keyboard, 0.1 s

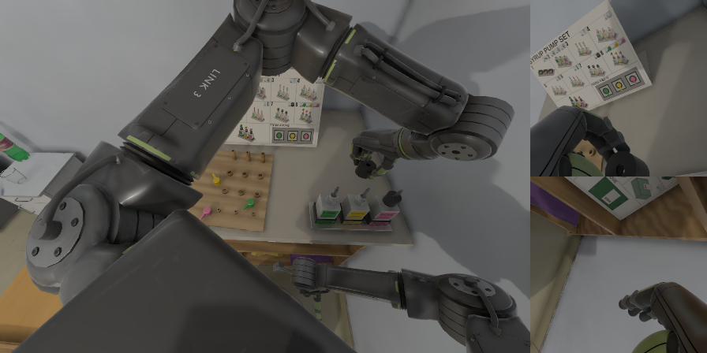R 193 732 53, 23 75 -62, 59 40 70, 96, tips 15 -12 123, 21 106 124, 4 106 125, -13 107 122, -28 104 102. L 243 363 301, -1 100 -1, 31 -1 -95, 31, tips 15 -22 124, 24 -69 125, 6 -67 125, -10 -43 56, -22 -42 51. Base. Head 37 53. Camera 1418, 0 80 60, 100 0 0

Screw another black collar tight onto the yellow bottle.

L> d7 f4 s4 q1 x15
